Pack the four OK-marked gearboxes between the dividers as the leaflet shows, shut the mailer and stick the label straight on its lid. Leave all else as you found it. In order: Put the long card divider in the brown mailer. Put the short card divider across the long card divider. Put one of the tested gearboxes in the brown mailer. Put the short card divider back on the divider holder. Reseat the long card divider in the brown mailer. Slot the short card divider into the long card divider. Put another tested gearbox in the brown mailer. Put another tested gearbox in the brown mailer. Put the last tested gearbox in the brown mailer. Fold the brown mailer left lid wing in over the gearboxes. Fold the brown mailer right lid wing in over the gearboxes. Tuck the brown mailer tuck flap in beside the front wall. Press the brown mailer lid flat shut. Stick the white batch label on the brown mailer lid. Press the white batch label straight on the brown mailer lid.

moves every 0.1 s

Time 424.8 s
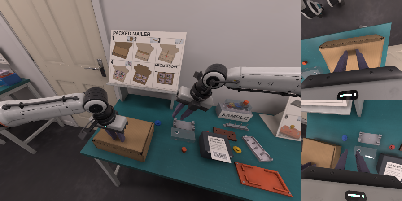C539 R535602343477595523594527482032e610523284 L464618321504599514403500526032e392547284 E500539

L500514499
L500508499
L500501499
L500491500
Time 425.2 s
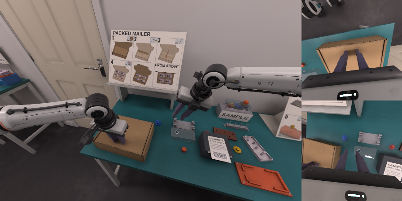C539 R535602342477595523594527482032e610523284 L464621321504599514403500526032e392549284 E500539

L500480501
L498467502
L495458505
L487458515
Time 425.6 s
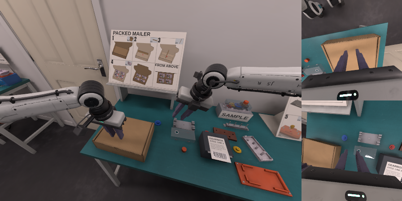C539 R535602342477595523594527482032e610523284 L463608322504599514403500526032e391543283 E500539

L478465526
L470478535
L465488541
L463494543e498495499
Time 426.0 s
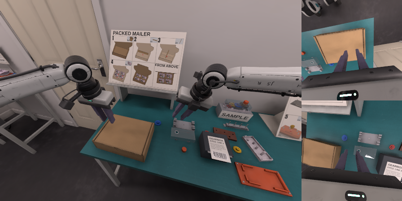C539 R535602342477595523594527482032e610523284 L450597336504599513403501526032e388539282 E500539

L462495544e502495502
L461495544e506497504
L462496544e509497508
L462496545
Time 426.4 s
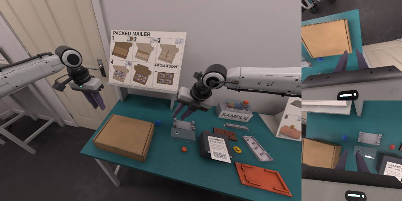C539 R535602342477595523594527482032e610523284 L434595355504599513403501526032e390537283 E500539

L462495545
L464496543
L467496539
L475497530
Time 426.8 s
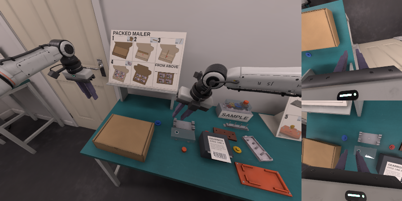C539 R535602342477595523594527482032e610523284 L418593373505599512404502526032e401536291 E500539

L484498520
L492499511
hold
hold
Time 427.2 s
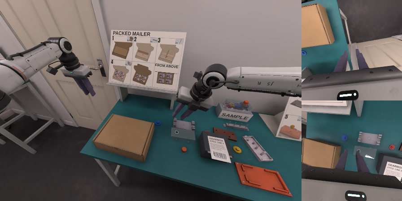C539 R535602342477595523594527482032e610523284 L413593378504599513404501526032e407535294 E500539

hold
B499500500
B491500500
B477500500
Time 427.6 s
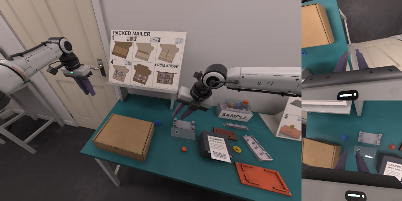C539 R535602342477595523594527482032e610523283 L413593378504599513403500526032e407535293 E500540

B462500500
B451500500
B445500500
B445500500
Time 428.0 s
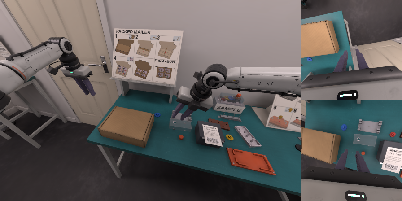C539 R535602342477595523594527482032e610523284 L413593378504599514403500526032e407535294 E500539

B451500500
B462500500
B476500500
hold
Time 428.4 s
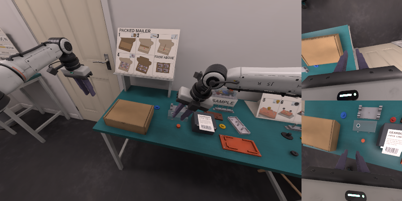C539 R535601343477594523594527482032e610523284 L413592378504599514403500526032e406535295 E500539

hold
B500500500
hold
R498499497500500501500
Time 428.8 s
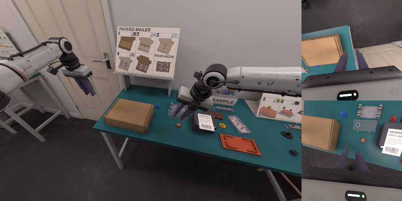C539 R535602342477595523594527482032e610523284 L413593378504599514403500526032e407535294 E500540

R494501497499499502500
R491505496498498503500
R487505493498498504500e502511501
R484504490497497506500e501514502
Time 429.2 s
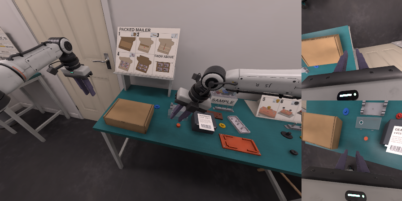C539 R531603340472594520594531483032e610526284 L413593378504599514403500526032e407535294 E500540

R482504489496497507500e502515501
R480505489496497508500e502518501
R477505486496496509500e502522501
R475503485496496511500e502522500
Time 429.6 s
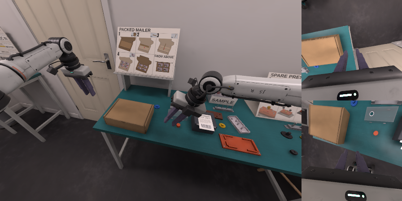C539 R522605335461591513590541486032e611534285 L413593378504599514403500526032e407535294 E500539

R475502484495497512500e503525498 Le500501500
R475501484495497513500e503527497
R475499485495497514500e504528495
R476497485495498515500e504530493
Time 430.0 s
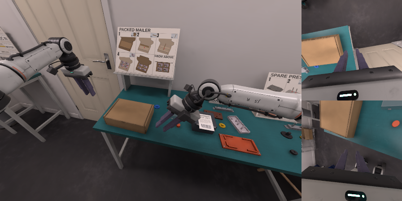C539 R511605328444582504581556486032e612545284 L413593378504599514403500526032e407535294 E500539

R478495486495499516500e503533491
R480493488495499516500e503533489
R484492490496500517500e504533486
R488490493496502517500e505532483
